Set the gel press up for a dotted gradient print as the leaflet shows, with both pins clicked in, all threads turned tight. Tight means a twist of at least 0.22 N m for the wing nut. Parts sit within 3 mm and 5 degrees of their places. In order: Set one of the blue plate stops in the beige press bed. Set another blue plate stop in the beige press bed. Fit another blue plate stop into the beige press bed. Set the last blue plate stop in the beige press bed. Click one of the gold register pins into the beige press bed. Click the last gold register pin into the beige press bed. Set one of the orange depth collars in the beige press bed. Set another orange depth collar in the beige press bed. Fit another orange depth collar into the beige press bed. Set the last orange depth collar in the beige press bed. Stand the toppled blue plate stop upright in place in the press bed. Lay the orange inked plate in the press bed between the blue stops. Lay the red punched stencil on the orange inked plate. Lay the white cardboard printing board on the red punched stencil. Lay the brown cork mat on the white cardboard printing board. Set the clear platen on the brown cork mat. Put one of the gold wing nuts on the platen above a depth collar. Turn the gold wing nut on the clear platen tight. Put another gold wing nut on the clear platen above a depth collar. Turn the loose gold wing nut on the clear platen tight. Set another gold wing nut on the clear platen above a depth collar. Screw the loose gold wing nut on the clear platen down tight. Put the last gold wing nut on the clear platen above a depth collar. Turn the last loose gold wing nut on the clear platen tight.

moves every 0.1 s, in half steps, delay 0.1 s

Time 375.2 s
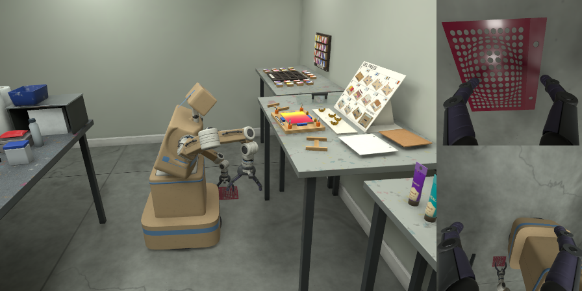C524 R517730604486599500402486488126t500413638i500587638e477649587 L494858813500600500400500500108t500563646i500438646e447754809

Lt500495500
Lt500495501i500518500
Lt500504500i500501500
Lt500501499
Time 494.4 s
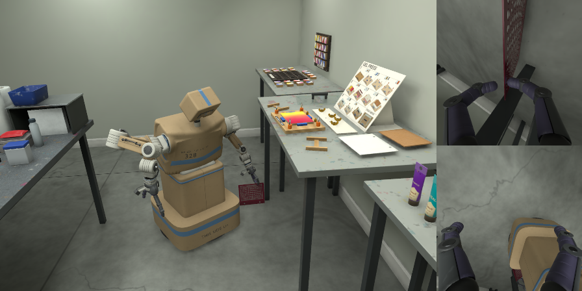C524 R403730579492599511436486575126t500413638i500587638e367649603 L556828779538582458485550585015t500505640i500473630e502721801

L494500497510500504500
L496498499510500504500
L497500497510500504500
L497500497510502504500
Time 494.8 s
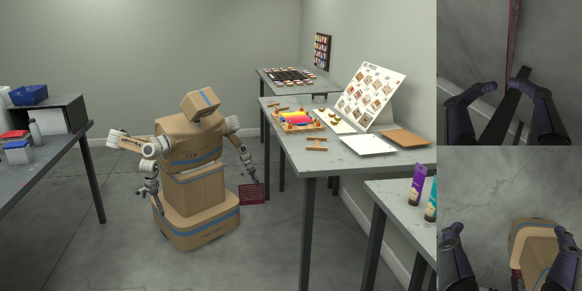C524 R403730579492599511436486575126t500413638i500587638e367649603 L555829779535586464484544589015t500505640i500473630e501720802

L494500497510502504500
L494500497509500505500
L493500496509500505500
L493500496509500505500
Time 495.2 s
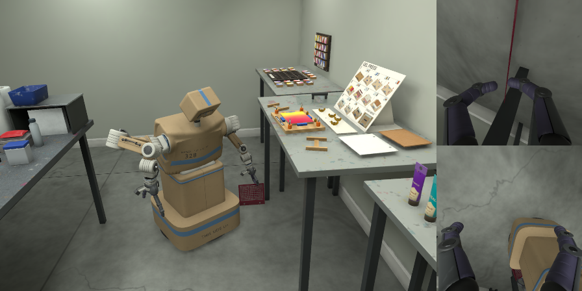C524 R403730579492599511436486575126t500413638i500587638e367649603 L554829778532590470483537591015t500505640i500473630e501719802

L493500496507500507500
L493500496507500507500
L493500496507502507500
L493502496507502507500
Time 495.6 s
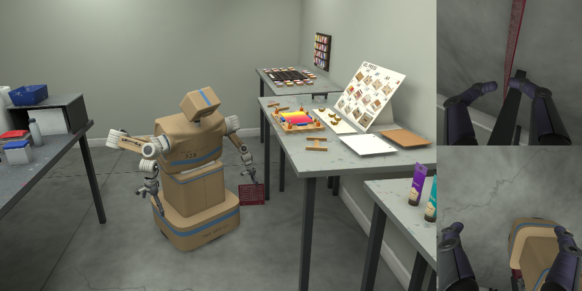C524 R403730579492599511436486575126t500413638i500587638e367649603 L553830777528593475482531593015t500505640i500473630e502719803

L493502496507500507500
L493500496510500507500
L493500496510500507500
L493500496507502507500
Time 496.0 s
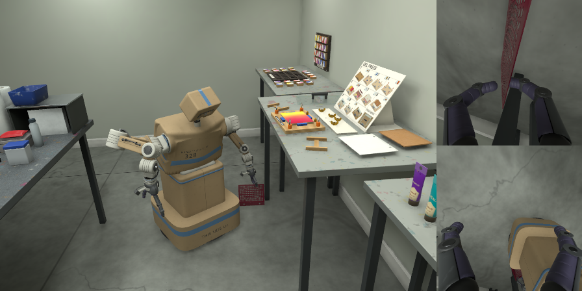C524 R403730579492599511436486575126t500413638i500587638e367649603 L551830777524595481481524595015t500505640i500473630e503719803

L491502498506502508500
L491500498506502508500
L490500496506500508500
L488500495505500510500
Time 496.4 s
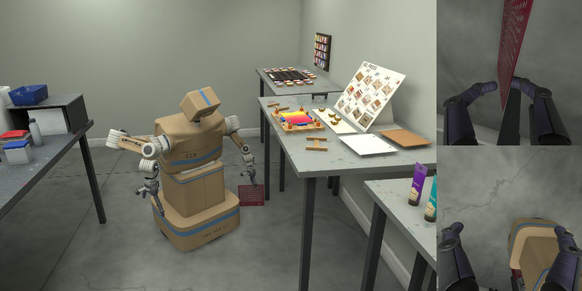C524 R403730579492599511436486575126t500413638i500587638e367649603 L549831776518597486481518597015t500505640i500473630e505719803

L487502496503502511500
L487502496503502511500
L487502496500502511500
L486500495499500510500
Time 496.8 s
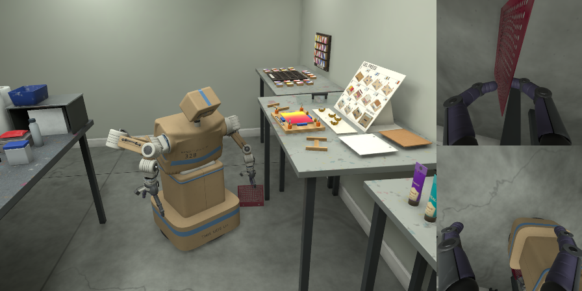C524 R403730579492599511436486575126t500413638i500587638e367649603 L547831775511599489481513597015t500505640i500473630e508719803

L487500496499500510500
L487500496499502510500
L491500498499502507500
hold
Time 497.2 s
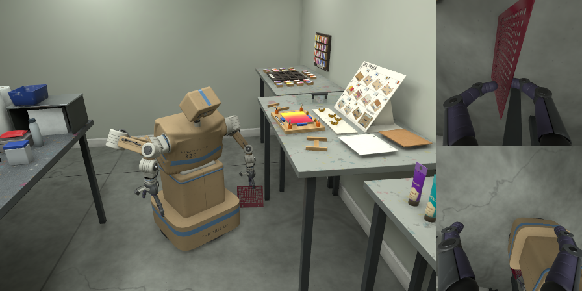C524 R403730579492599511436486575126t500413638i500587638e367649603 L544832774504599488481513597015t500505640i500473630e511719803

hold
hold
hold
hold
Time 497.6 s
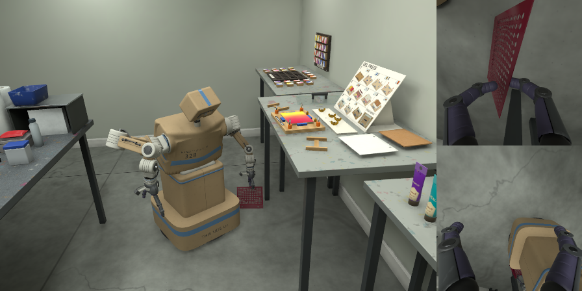C524 R403730579492599511436486575126t500413638i500587638e367649603 L543832774503599488481513597015t500505640i500473630e511720803

hold
hold
hold
hold
